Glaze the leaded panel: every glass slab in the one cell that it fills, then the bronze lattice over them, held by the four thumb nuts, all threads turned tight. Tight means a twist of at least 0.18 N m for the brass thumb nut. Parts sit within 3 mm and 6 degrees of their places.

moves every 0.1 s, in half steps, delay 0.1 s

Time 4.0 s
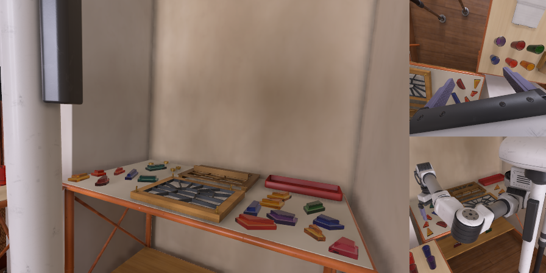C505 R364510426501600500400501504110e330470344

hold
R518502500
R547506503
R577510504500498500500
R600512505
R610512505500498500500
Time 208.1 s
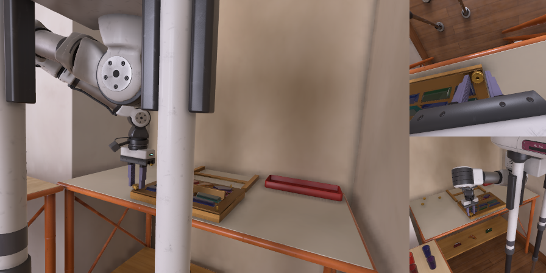C505 R448567433501600499407501537034e384460390

R500500498500384500500
R502500499500384500500
R500500500500384500500
R498500500500384500500e494522492
R500500500500384500500
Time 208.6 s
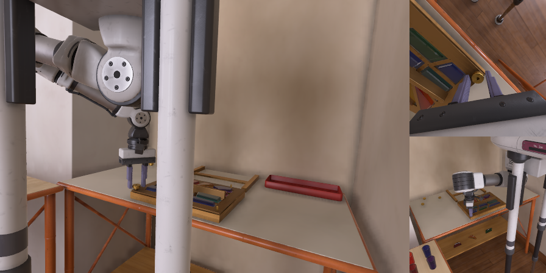C505 R448567433501600500422500438034e382465388

R500500500500384500500
R500500502500384500500
R500500500500384500500e490526489
R500500500500384500500
R500500500500384500500
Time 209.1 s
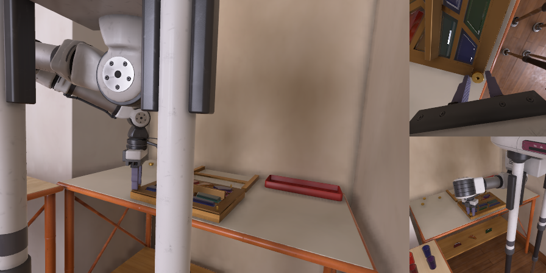C505 R448567433501600500515500401034e380470386

R500500500500384500500
R500500500500384500500
R500500500500384500500
R500502500500384500500e494532490
R500502500500384500500
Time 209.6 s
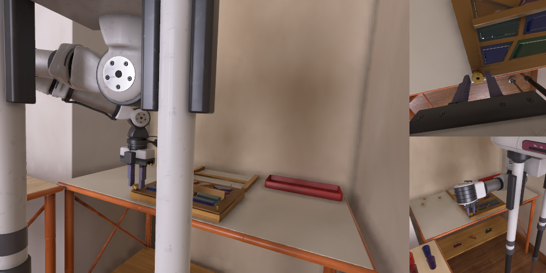C505 R448567433501600500594499465034e378476383

R500500500500384500500
R500498500500384502500
R500500500500384502500
R500500500500384500500
R500500500500384500500
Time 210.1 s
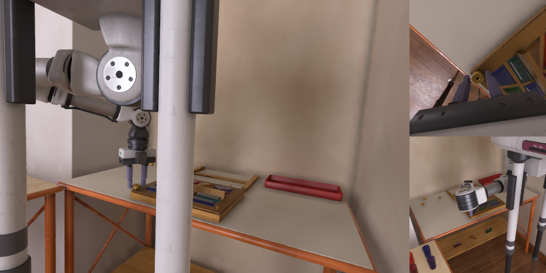C505 R448567433500600500577500564034e377483382

R500500500500384500500e498540489
R500502500500384500500
R500502500500390500466
R500500500500430500500
R500500500500474500500
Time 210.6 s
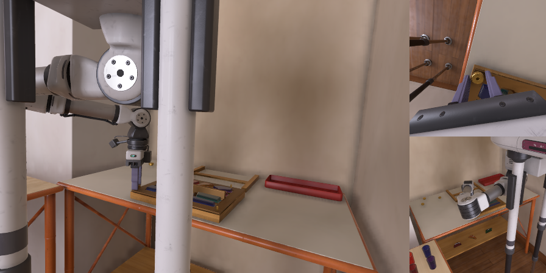C505 R448567433501600500487501599033e376493378

hold
R500500500500508500500
R500500500500548500500
R500500500500590500500
R500500500500612500500
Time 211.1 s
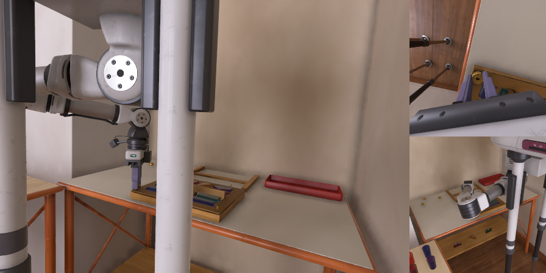C505 R448567433501600500505500600023e376492379

R500500500500616500500
R500500500500616500500
R500500500500616500500e501474506
R500500500500616500500
R500500500500616500500
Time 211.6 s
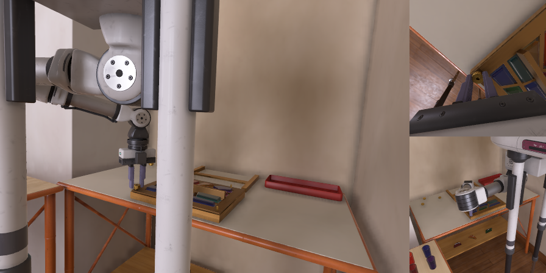C505 R448567433500600499589500545023e377483382

R500500500500616500500
R500500500500616500500
R500500500500616500500e503480505
R500500500500616500500
R498500500500616500500
